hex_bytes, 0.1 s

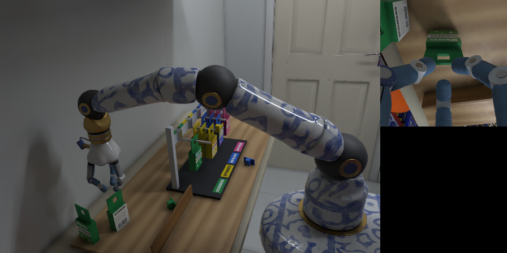R -268 511 729, 0 100 0, 88 0 47, 22, tips 0 -19 147, 16 10 146, -16 10 147. Base. Camera 673, -3 42 91, 100 7 0

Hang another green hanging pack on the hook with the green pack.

8007FF868800800800E988008108007F37FA80080F7F2800800800800
